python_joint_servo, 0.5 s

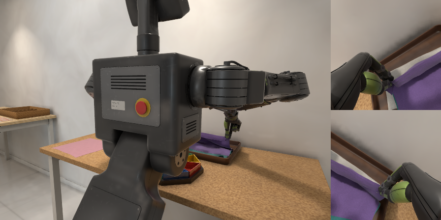R joints 91 29 -108 88 -131 51 -99, 611 -94 95, 8 10 -99, 100 1 8, 0, tips 15 42 125, 23 46 124, 6 51 127, -10 43 56, -22 42 51. L joints 54 22 -51 85 28 -74 47, 619 98 92, 7 -9 -99, -100 1 -7, 0, tips 14 -39 125, 24 -48 125, 7 -49 127, -10 -43 56, -22 -42 51. Torso joints 415. Base. Camera -444 -347 386, 84 52 -14, 52 -85 1
right.servo_j([1.583, 0.508, -1.891, 1.538, -2.284, 0.896, -1.733])
right.gripper.move(0.000)
right.move_thumb(0.015, 0.042, 0.125)
right.move_index(0.023, 0.046, 0.124)
right.move_middle(0.006, 0.051, 0.127)
right.move_ring(-0.010, 0.043, 0.056)
right.move_little(-0.022, 0.042, 0.051)
left.servo_j([0.940, 0.387, -0.894, 1.490, 0.481, -1.291, 0.820])
left.gripper.move(0.000)
left.move_thumb(0.014, -0.039, 0.125)
left.move_index(0.024, -0.048, 0.125)
left.move_middle(0.007, -0.049, 0.127)
left.move_ring(-0.010, -0.043, 0.056)
left.move_little(-0.022, -0.042, 0.051)
torso.move(0.415)
base.move(0.000, 0.000, 0.000)

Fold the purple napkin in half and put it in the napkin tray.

right.servo_j([1.570, 0.546, -1.918, 1.660, -2.375, 0.934, -1.622])
right.move_thumb(0.021, 0.079, 0.104)
right.move_index(0.017, 0.031, 0.117)
right.move_middle(0.004, 0.029, 0.113)
right.move_ring(-0.010, 0.042, 0.056)
right.move_little(-0.021, 0.041, 0.052)
left.servo_j([0.868, 0.432, -0.899, 1.614, 0.446, -1.318, 0.872])
left.move_thumb(0.020, -0.078, 0.104)
left.move_index(0.018, -0.031, 0.116)
left.move_middle(0.004, -0.030, 0.114)
left.move_ring(-0.010, -0.042, 0.056)
torso.move(0.417)
